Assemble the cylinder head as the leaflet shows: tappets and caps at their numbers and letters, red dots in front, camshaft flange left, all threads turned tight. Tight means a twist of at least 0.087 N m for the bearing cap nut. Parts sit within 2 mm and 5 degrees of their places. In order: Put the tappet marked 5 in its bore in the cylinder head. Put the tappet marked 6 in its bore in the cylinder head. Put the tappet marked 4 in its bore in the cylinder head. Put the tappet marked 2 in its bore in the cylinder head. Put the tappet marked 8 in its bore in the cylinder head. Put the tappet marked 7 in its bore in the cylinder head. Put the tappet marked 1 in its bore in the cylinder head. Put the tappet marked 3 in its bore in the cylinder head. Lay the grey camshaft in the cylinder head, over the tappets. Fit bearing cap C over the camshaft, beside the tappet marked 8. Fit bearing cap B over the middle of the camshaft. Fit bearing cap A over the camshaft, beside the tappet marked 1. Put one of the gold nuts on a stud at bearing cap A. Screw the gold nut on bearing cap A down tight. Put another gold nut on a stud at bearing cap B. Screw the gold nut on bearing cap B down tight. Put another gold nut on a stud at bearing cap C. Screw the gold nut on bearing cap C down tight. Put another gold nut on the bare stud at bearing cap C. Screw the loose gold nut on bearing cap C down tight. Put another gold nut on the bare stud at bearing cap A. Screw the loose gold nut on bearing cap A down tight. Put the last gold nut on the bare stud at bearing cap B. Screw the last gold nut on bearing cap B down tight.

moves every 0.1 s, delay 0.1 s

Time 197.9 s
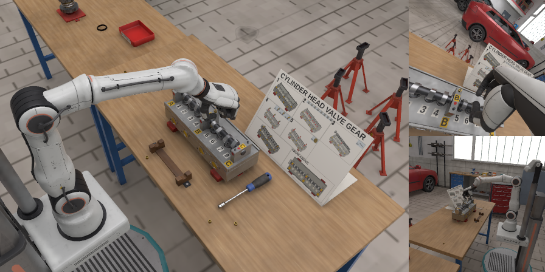C549 R514744478500600501591500542005t524547654i525586656m509561602r486558588l469556580e396666412

R508500455499488500500m499500502r500500503
R508500454499487500500r500500503
R508500454500487500500r500500503
R509501451500486501500
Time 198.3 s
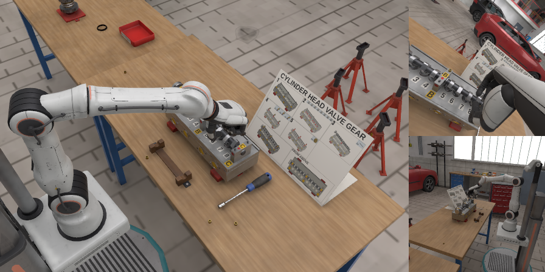C549 R518743458501600501580499559006t524546655i525586656m509561605r486557592l470556584e394666411

R510503448499486501500
R510510449499486500500
R508519452499486501500
R508529456499488501500
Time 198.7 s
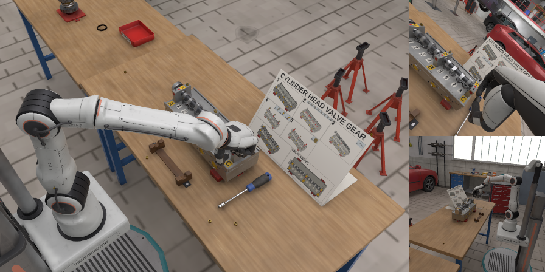C549 R522746435501600501566498575006t524546655i525586656m508561605r486558593l470556585e401667410

R507537460499489501500
R506540463499489501500
R506540464499490501500
R506539463499490500500
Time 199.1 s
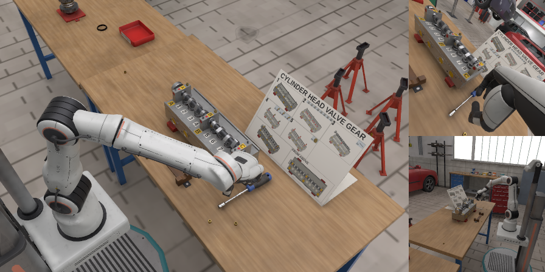C549 R526762418500600501551499586006t524546655i525586656m508561605r486558593l470556585e414669406

R506539464499490500500
R506539467499491500500
R504538471499492500500
R502530481499494500500
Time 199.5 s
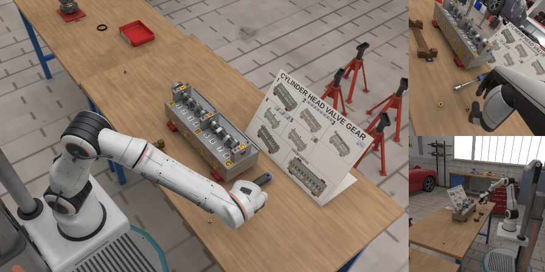C549 R529780403500600501538499592006t524546655i525586656m508561605r486558593l470556585e429675399

R501521492
R500510498
R499502500
hold
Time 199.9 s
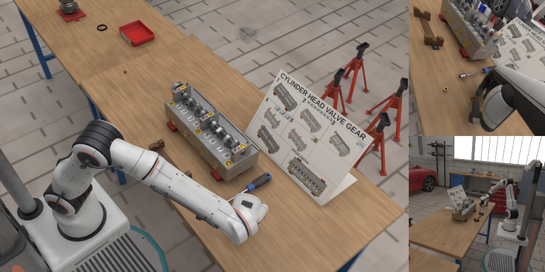C549 R530788399500600500535500594006t524546655i525586656m508561605r486558593l470556585e435679395

R499499501500500500500
hold
R499500500
hold
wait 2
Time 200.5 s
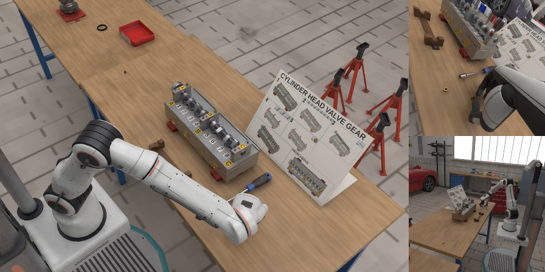C549 R529788399500600500535500594006t524546655i525586656m508561605r486558593l470556585e435679396

R499499501
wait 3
R498502501500498500500
R496505502500496500500
R497508502500496500500
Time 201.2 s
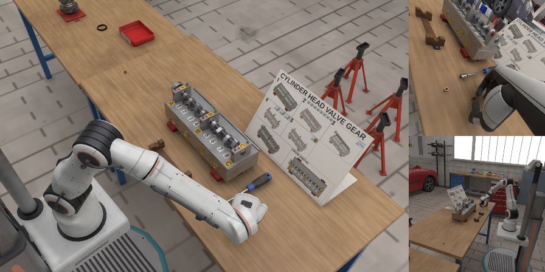C549 R529789399500600500533500594006t524546655i525586656m508561605r486558593l470556585e436679396

R498508502500497500500
hold
R498502501m500501501
hold
Ri499501501
hold
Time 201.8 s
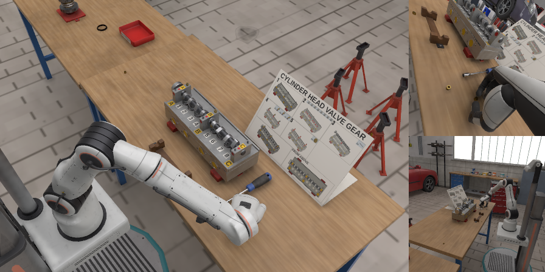C549 R528791400500600500529500596006t524547655i525586656m509562605r486558593l470556585e437680395

R498498500i499501502
R499494500t500503500i500499501
Rt500505500i500496501
R499497501t500505500i501494500
Rt500504500i501494500
